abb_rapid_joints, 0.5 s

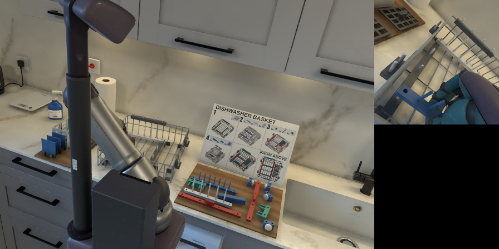R joints -84 47 -50 109 59 10 -13, 460 321 56, 2 -2 -100, 98 18 2, 13, tips 15 31 125, 22 59 126, 4 59 125, -12 58 122, -28 55 109. Torso joints 785. Base. Camera -632 -269 900, 85 23 -47, 33 -94 13
MoveAbsJ [-83.7,47.3,-49.9,109.4,58.8,9.9,-12.9], vmax, fine, tool0;
g_MoveTo 12.7;
Set_thumb [15.1,31.4,124.8];
Set_index [21.7,59.1,126.1];
Set_middle [4.4,59.1,125.3];
Set_ring [-12.3,57.7,121.8];
Set_little [-27.5,54.8,109.4];
Set_torso [785.2];
Set_base [0.0,0.0,0.0];

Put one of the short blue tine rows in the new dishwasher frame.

MoveAbsJ [-81.6,47.6,-47.0,109.3,59.5,7.7,-13.9], vmax, fine, tool0;
g_MoveTo 0.1;
Set_thumb [14.8,53.2,117.0];
Set_index [20.8,45.8,120.9];
Set_middle [4.6,54.5,123.6];
Set_ring [-11.9,53.1,120.0];
Set_little [-27.4,55.6,109.4];
